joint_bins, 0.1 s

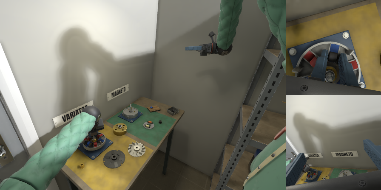R joints 145 -9 131 129 116 105 -133, 663 -411 518, 80 59 -7, 58 -80 -14, 110. L joints 63 45 -75 101 56 -70 -142, 848 196 57, 39 -13 -91, -31 -95 0, 22. Torso joints 743. Base. Camera 232 433 624, 62 -64 -44, -70 -71 4

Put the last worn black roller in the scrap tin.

128 128 128 128 128 128 128 255 128 128 128 128 128 128 128 8 128 128 128 128
